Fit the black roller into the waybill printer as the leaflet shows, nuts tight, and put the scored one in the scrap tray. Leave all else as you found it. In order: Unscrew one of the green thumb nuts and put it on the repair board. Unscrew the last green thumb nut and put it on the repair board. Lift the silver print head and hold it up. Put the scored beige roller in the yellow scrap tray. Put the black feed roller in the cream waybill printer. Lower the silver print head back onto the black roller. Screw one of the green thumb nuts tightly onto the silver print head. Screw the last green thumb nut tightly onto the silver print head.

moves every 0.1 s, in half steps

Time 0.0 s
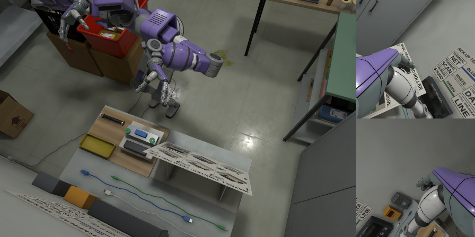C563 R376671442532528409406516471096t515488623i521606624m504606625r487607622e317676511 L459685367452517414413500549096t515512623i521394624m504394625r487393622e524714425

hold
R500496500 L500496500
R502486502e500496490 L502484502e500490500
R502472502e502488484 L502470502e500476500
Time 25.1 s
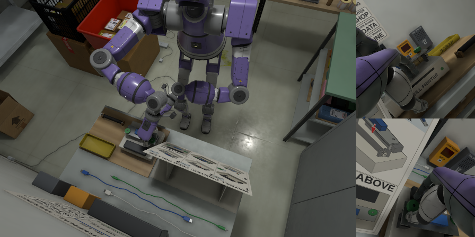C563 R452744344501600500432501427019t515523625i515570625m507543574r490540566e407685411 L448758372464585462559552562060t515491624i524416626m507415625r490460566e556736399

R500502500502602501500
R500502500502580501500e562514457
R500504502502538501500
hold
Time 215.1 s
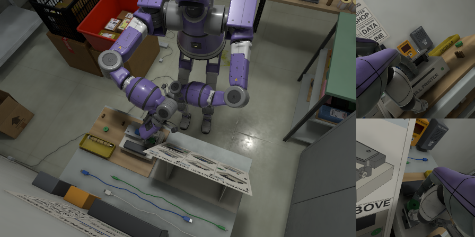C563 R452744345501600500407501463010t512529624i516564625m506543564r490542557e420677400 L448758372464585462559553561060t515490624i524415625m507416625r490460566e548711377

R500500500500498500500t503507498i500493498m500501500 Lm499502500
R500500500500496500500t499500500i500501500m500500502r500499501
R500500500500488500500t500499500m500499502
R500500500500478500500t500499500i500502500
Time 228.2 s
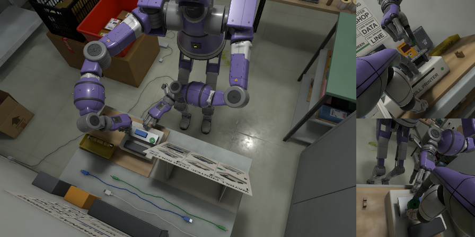C563 R422738358500600500585500552011t515529624i516565626m507545563r490543556e403677413 L448758372464585462559553561060t515490624i524415625m507416625r490460566e548711377

R502516500500472500500
R500512500500480500500e517498484 Lm499501500
hold
R500500498
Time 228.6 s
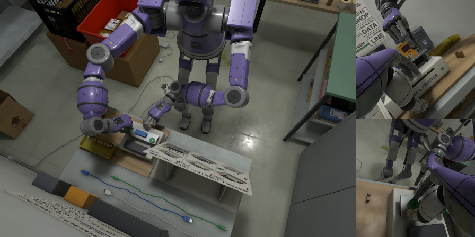C563 R422740358500600500578500562011t515529624i516565626m507545563r490543556e407677410 L448758372464585462559553561060t515490624i524415625m506416625r490460566e548710377

Lm500501501
hold
R500502500
R500506500
R500508498 Lm500501500
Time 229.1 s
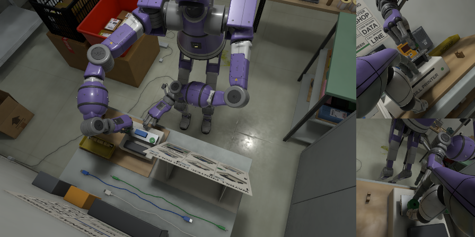C563 R422741358500600500579500562011t515529624i516565626m507545563r490543556e407678410 L448758372464585462559553561060t515490624i524415625m506416626r490460566e548711377

R500510498
R500510500t502512497
R500510500
R500512500
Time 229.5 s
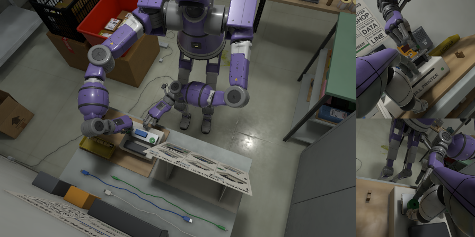C563 R422743358500600500579500562011t516529624i516565626m507545563r490543556e408679410 L448758372464585462559553561060t515490624i524415625m506416626r490460566e548710377

R500498500 L500500500
hold
Lm501501499
hold
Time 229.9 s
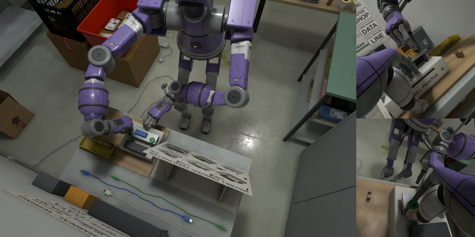C563 R422743358500600500579500562011t516528625i516564626m507545563r490543556e408679409 L448758372464585462559552561059t515490624i524415625m506416625r490460566e548711377

hold
hold
R500502500 Lm499499500
R500506500500498502500
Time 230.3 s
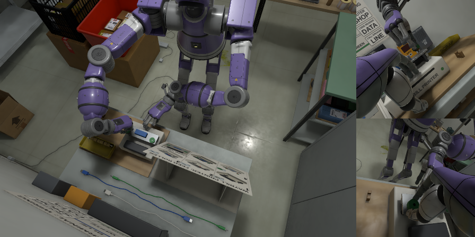C563 R422742358500600500579500562011t516528625i516564626m507545563r490543556e407678410 L448758372464585462559552561059t515490624i524415625m506416625r490460566e548710377

R500510500 Lm499499501
R500508500
R500506502
R500504502
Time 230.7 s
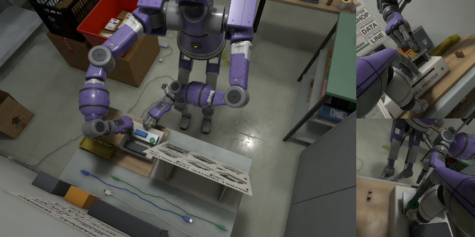C563 R422744358499600500578501562011t516528625i516564625m507545563r490543556e408679409 L448758372464585462559552561060t515490624i524415625m506415626r490460566e548710377

hold
hold
hold
R500502502500508500500
R500502502500516500500
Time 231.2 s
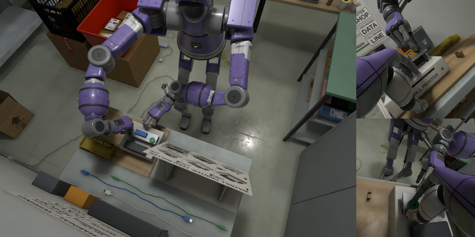C563 R422744358499600500581501559011t515528625i516564625m507545563r490543556e407679410 L448758372464585462559552561060t515490624i524415625m506415626r490460566e548710377

R500502502500526500500
R500502502500538500500
R500502502500566500500e454494550
R500502500500594500500
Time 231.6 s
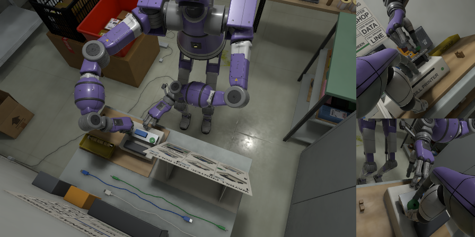C563 R422744358498600500597502524012t515528625i516564625m507545563r490543556e401679416 L448758372464585462559552561060t515490624i524415625m506415626r490460566e548710377

R498502500500606498500
R499502502500608498500e444486591
R499502502498610499500
R499502502498606500500e465470578
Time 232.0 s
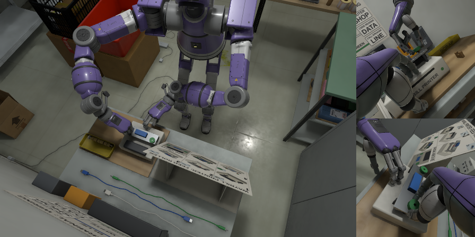C563 R422744358499600501585502448011t514528624i516564625m507545563r490543556e389676435 L448758372464585462559552561060t515490624i524415625m506415626r490460566e548711377

R499500502498590499500
R499502502500574498500e489464533
R500502502500566498500
R500502502500562500500e495490515
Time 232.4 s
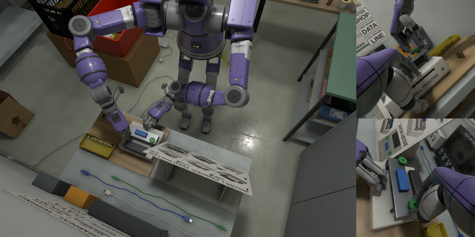C563 R422744358500600501545501411011t514529624i516565626m507545563r490543556e386668443 L448758372464585462559552561060t515490624i524415625m506415626r490460566e548710377

R500502502500562500500e492518520 L500502500
R500502502500564500500e495530514
R500502502500568500500t504511497e499536504
R500502502500586500500e505540486
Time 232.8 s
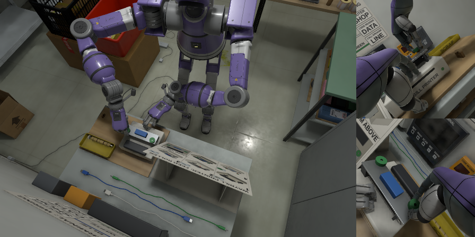C563 R422744358501600501497502400011t515530624i516566626m507545563r490543556e385674445 L448758372464585462559552561060t515490624i524415625m506415626r490460566e548710377

R500502500500600502500
R500502500499606502500
R500502500499612502500 Lm501501499
R500500500500610502500e543514414
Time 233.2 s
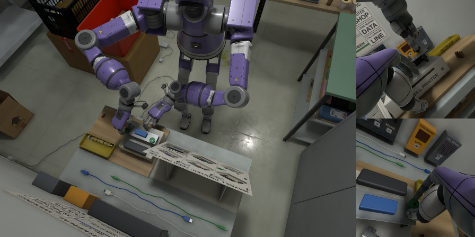C563 R422744358501600500427501432011t516529624i516566626m507545563r490543556e390680434 L448758372464585462559552561060t515490624i524415625m506416625r490460566e548711377

R502500500500600502500e546500417
R502500501500560502500
hold
hold
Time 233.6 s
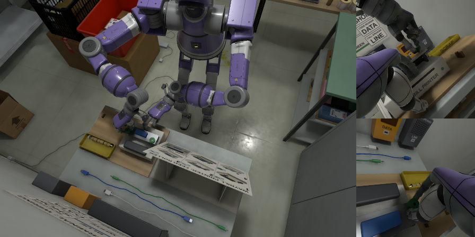C563 R422744358501600499407501463011t516529624i516566626m507545563r490543556e396680423 L448758372464585462559552561060t515490624i524415625m507416625r490460566e548710377

Lm500500501
R500502500t501507498i501491497
R500502500500490500500t500502500i500497500
R500500500500474500500t500499500i500501500
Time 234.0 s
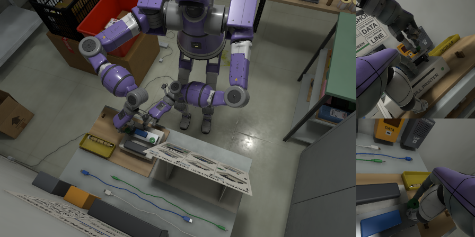C563 R422744358501600500410500457012t517529624i515566626m507545563r490543556e396680424 L448758372464585462559552561060t515490624i524415625m507415626r490460566e548710377

R500500500500442500500t500499500i500502500 Lm499500500
R500502500500414500500t500498500e464484564
R500500500500402500500t500497500i501502500
R500498500500400500500t500496500i501503500
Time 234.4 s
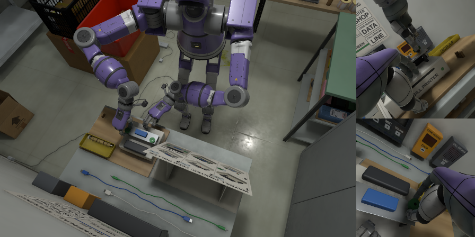C563 R422744358500600501451501413016t517526624i516569626m507545563r490543556e389677435 L448758372464585462559552561060t515490624i524415625m506415626r490460566e548710377

R498500500500400498500i500503500
R498500500500404498500t499498500m500499504r500499504e483482549
R498498500500414498500i499500500m500498507r500498506
R498498499498426499500m500499509r500497507
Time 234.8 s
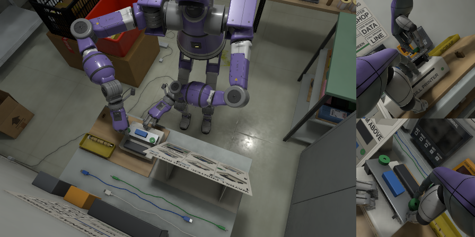C563 R422744358500600502516502401018t516524624i515571626m507543568r490541561e385675445 L448758372464585462559552561060t515490624i524415625m506415626r490460566e548710377

R498500499500430498500t499499500r500499505
R498498499500432498500m499501505r500499504e502494491
R500498498500432498500
R500500498498426500500e509530475
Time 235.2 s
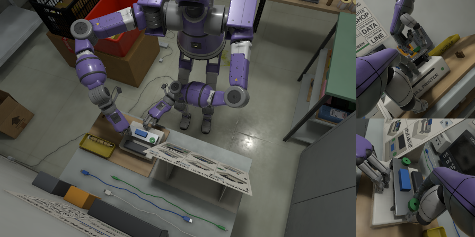C563 R422744358500600501563501422019t516523624i515571626m506543574r490540565e385674444 L448758372464585462559552561060t515490624i524415625m506415626r490460566e548711377

R500500498500416500500m500500501 Lm501501499
R500502500500406500500 Lm501501500
R502500500500400498500
R502500500500402500500
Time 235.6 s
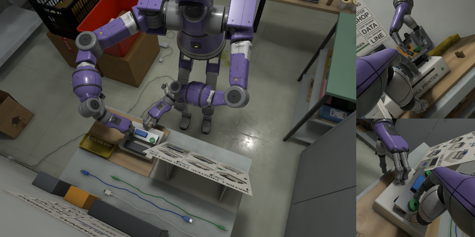C563 R422744358500600500598500480019t515523624i515571626m506543574r490540566e390681433 L448758372464585462559552561060t515490624i524415625m507416625r490460566e548710377

R500500500500400500500
R500500500500398502500e561500410
R500500500501400504500 Lm499500500
R500498500501412504500e561488428
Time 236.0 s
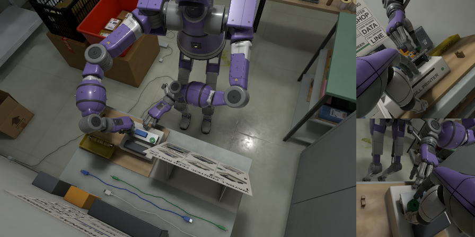C563 R422744358501600499586500551019t515523624i515571626m506543574r490540566e403682415 L448758372464585462559552561060t515490624i524415625m506416625r490460566e548710377

R500500500503448503500
hold
hold
Lm501500500
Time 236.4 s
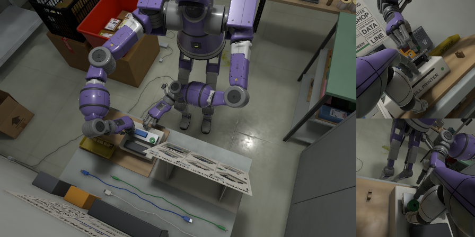C563 R422744358500600500578500563019t515523624i515571626m506543574r490540566e408681410 L448758372464585462559552561060t515490624i524415625m506415625r490460566e548710377

Rt500504500i500495500
Rt500505500i500494500
R498500499500502500500i500493500
R498498499500504500500t499500500i500493500
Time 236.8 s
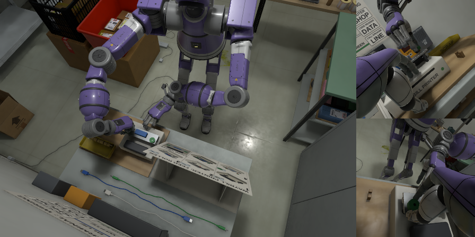C563 R422744358499600500579500562014t515526625i515566626m506543574r490540566e408681410 L448758372464585462559552561060t515490624i524415625m507415625r490460566e548710377

R498500500500508500500t500501500i500497499
R498500500498518500500t500506499i501493498m500500499
R498500500500536500500t501510497i502489496m500500497r500500497
R498500499500568500500t501512497i502487496
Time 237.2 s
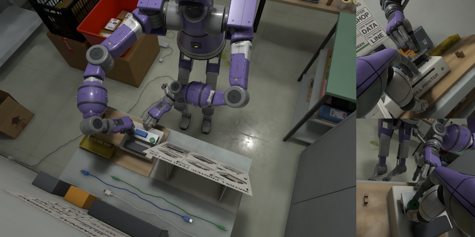C563 R422744358499600500590501544011t515528624i516565626m506544572r490540564e405682413 L448758372464585462559552561060t515490624i524415625m507415625r490460566e548710377

R498500499500598500500m500500497e436494577
R498498500498610499500m500500497r500500497
R498498500498612499500m500500497 Lm499501500
R498500500500610498500m500500497r500500497e452482592
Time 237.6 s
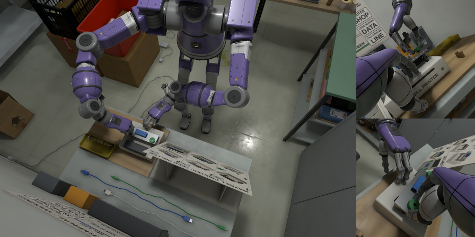C563 R422744358499600501594502467011t514528624i516565625m506544569r490540561e391680431 L448758372464585462559552561060t515490624i524415625m506415625r490460566e548710377

R496500501500602498500
R496498501498590499500m500500497r500501497e477470557
R498498500498578500500
R498500500500572500500 Lm501500500
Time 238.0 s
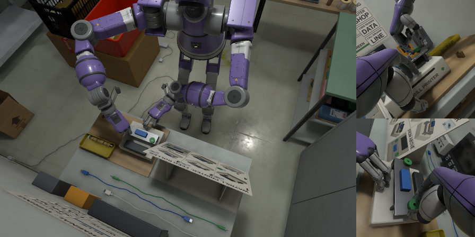C563 R422744358499600501556502417011t514528624i516565625m506544566r490541558e386674443 L448758372464585462559552561059t515490624i524415625m506416625r490460566e548710377

R499500502500570498500t503510498m500500497r500501498
R499500502498568500500e495502515
R499500502498566500500
R499500502500576500500m500501499r500502499
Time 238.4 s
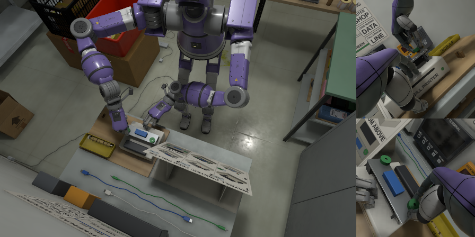C563 R422744358501600501508501400011t515529624i516565626m506544563r490542556e385674446 L448758372464585462559552561060t515490624i524415625m507415625r490460566e548711377

R500500500500586500500
R500500500500596502500
R500500500500606502500
R500500500500610502500e536510417
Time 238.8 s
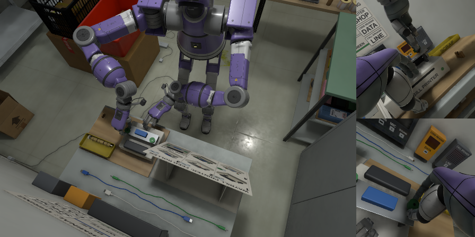C563 R422744358502600500439501421011t516529624i516565625m506545563r490543555e388677437 L448758372464585462559552561060t515490624i524415625m507415625r490460566e548711377

R500500500500612502500
R500500500500594502500 Lm499500500
R500500502500554502500
hold
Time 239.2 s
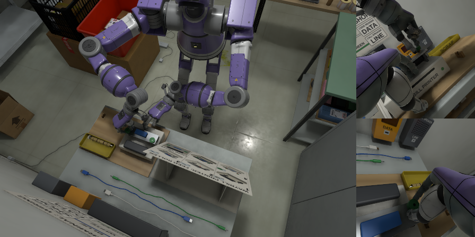C563 R422744358501600499407501463012t515528624i516564625m506545563r490543555e395680424 L448758372464585462559552561060t515490624i524415625m506415625r490460566e548711377

R500500500502502501500
hold
hold
R500500500500490500500t501507498i501492498
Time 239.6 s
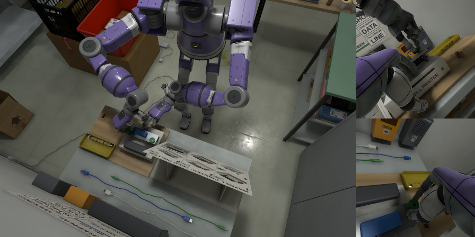C563 R422744358501600500407501462012t516528624i516564625m506545563r490543555e396680423 L448758372464585462559552561060t515490624i524415625m506415625r490460566e548710377

R500500500500476500500t500501500i500499500e489488515 Lm501501500
R500500500500446500500t500499500i500501500
R500500500500418500500t499499500i500502500
R500500502500402500500t499498500i500502500
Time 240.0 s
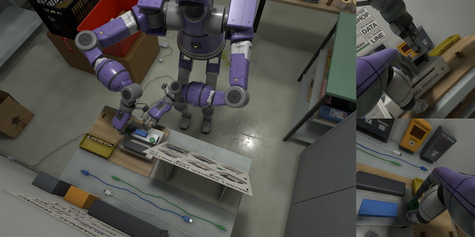C563 R422744358500600501435501424015t516526625i515566626m506545563r490543555e391678431 L448758372464585462559552561060t515490624i524415625m507415625r490460566e548710377

R499500502500400500500t499498500i500502500e467486576
R498500500500402498500t500496500i500503500
R500500500500402498500e483482549
R500500500500414498500t500498500m500499502r500499502
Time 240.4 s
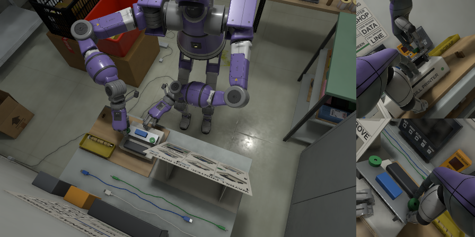C563 R422744358499600502501502400020t515523625i515570626m506545563r490543555e385675444 L448758372464585462559552561060t515490624i524415625m507415625r490460566e548711377

R498498500498424499500m500499506r500499505 Lm499500500
R498498500500430498500t500501500m500499508r500499506
R498500499500432498500m500499507r500499505
R499498496500432498500m500500505r500499505
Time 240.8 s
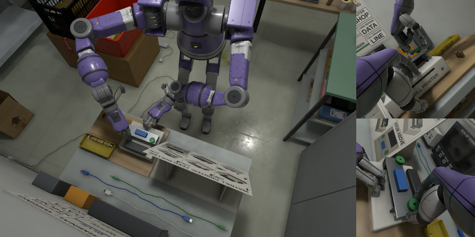C563 R422744358500600501551501414018t515523625i515570626m506543571r490542562e385674445 L448758372464585462559552561060t515490624i524415625m506415625r490460566e548711377

R500500498500428500500r500499504
R502500500500416500500m500500502r500499504e515532459
R500500500500408500500m500501502
R500502500500400498500
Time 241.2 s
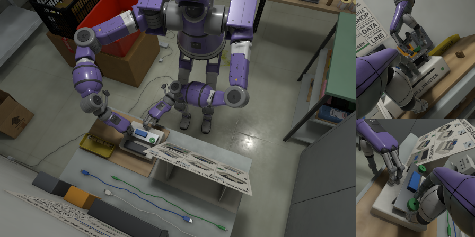C563 R421744358499600500592501461019t515523625i515570626m507543574r490541566e388679437 L448758372464585462559552561060t515490624i524415625m506415625r490460566e548710377

R502500500500400500500
R502500500500402500500e551506414 Lm501500500
R500500500500400502500
R500500500500400502500e566494414
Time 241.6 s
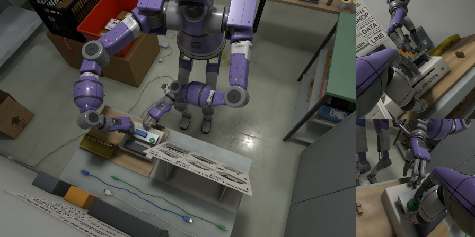C563 R422744358501600499594500533019t515523625i515570626m507544574r490541566e399682420 L448758372464585462559552561060t515490624i524415625m507415625r490460566e548710377

R500502500501410504500
R500498498501444504500
Lm499501500
hold
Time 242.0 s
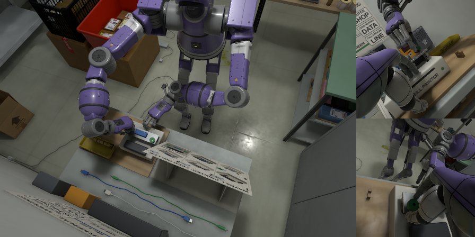C563 R422744358500600500578500562019t515523625i515570626m507544574r490541566e408682410 L448758372464585462559552561060t515490624i524415625m506415625r490460566e548710377

hold
Rt500504500i500496500
R500500500500502500500t500506500i500494500
R500502500500504500500i500494500 Lm501500500
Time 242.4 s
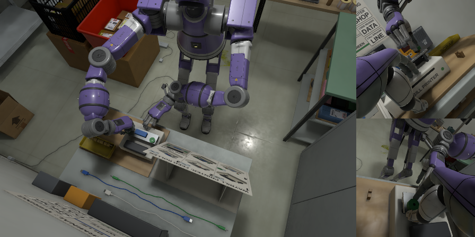C563 R422744358500600500579500562014t515527625i515567626m507544574r490541566e407682410 L448758372464585462559552561060t515490624i524415625m506415625r490460566e548710377

R498502500500506502500t499505500i500494500
R498500500502514501500t500503499i500495499
R498500500500530500500t501508498i501491497m500500498r500500498
R498502500500562500500t502512496i502487495m500500497r500500497e456496547
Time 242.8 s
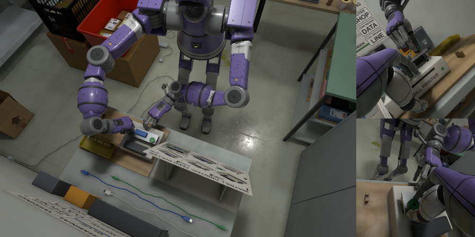C563 R422744358499600500589501547012t515528625i515565626m507544573r490541565e405682412 L448758372464585462559552561060t515490624i524415625m507415625r490460566e548710377

R498502500500594500500i502488496 Lm499500500
R498500500500606498500m500500497r500500497
R498498500498610499500m500500497r500500497e437486599 Lm499501500
R498500500498610500500t502510498m500500497
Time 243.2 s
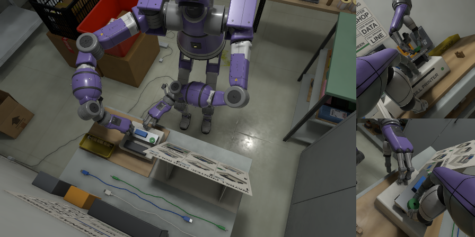C563 R422744358498600501596502470011t515529624i516566625m507544570r490541561e392680429 L448758372464585462559552561060t515490624i524415625m506415625r490460566e548711377

R498500500498608499500m500500497r500500497
R498498500498592499500e475472561
R498500500500580498500m500500497r500501497
R500500500500570498500 Lm501500500
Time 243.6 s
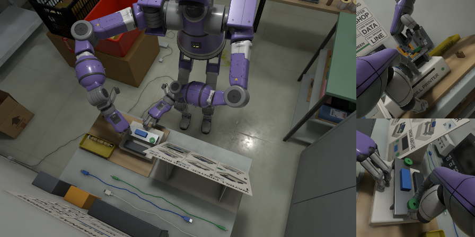C563 R422744358500600502557502418011t515529624i516565625m507544566r490541558e386675443 L448758372464585462559552561060t515490624i524415625m506416625r490460566e548710377

R500500502498568500500t502510497m500500497r500501498
R500500502498566500500
R500500500500568498500m500501498r500501498
R500500500500574500500
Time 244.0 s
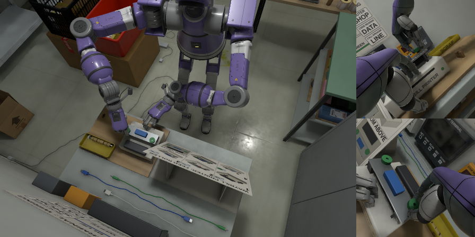C563 R422744358501600501511501401011t515529624i516565625m507545564r490542556e385673445 L448758372464585462559552561060t515490624i524415625m507415625r490460566e548710377

R500500500500582500500
R500500500500590500500
R500500500500600500500 Lm499500500
R500500500500608502500e531510423
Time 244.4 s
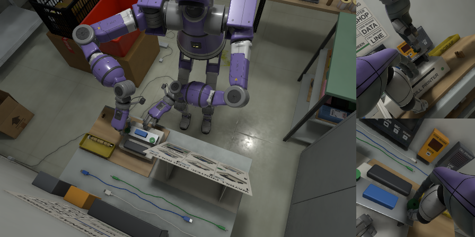C563 R422744358502600500445501417012t515529624i516565625m507545563r490543556e387677438 L448758372464585462559552561060t515490624i524415625m506415625r490460566e548710377

R500500500500610502500
R500500500500606502500
R500500500502566501500 Lm500501500
R500500500502524501500t504512497m500500499
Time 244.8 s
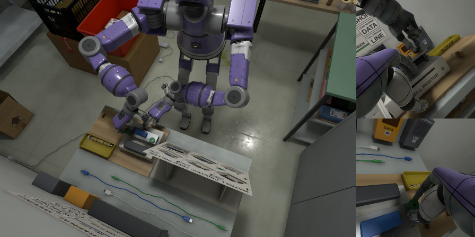C563 R422744358501600499407501462012t514528624i516564625m507545563r490543556e395680424 L448758372464585462559552561060t515490624i524415625m506415625r490460566e548710377

hold
hold
R500500500502490500500t502509498i500493498
R500500500502476500500t500503499i500497499e489490515
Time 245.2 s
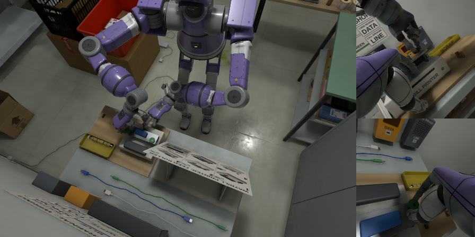C563 R422744358501600500409501458012t516528624i515565625m507545562r490543556e395680424 L448758372464585462559552561060t515490624i524415625m506416625r490460566e548710377

R500500500500446500500t499499500i500501500
R500500500500416500500t499499500i501501500 Lm501500500
R500500500500402500500t499498500i501502500e462486575
R500500502500400500500t499498500
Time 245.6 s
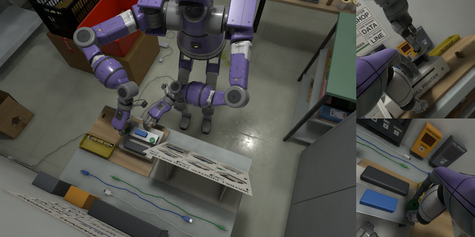C563 R422744358500600501450501414015t515526624i516567625m507545562r490543556e389677435 L448758372464585462559552561060t515490624i524415625m507416625r490460566e548710377

R500500502500402498500i500502500
R500500502500404498500t500498500e484486547
R498500500500416498500t500499500 Lm499500500
R498498499500424498500e496480511
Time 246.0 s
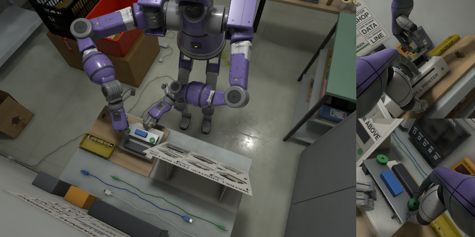C563 R422744358500600502515502401018t515524624i516569625m507545562r490543556e385674445 L448758372464585462559552561060t515490624i524415625m506415625r490460566e548711377

R500500498500430498500
R500498498500434498500
R498500500500434498500m500499505r500499504
R500500498498432500500i500501500m500499506r500499505e506536484
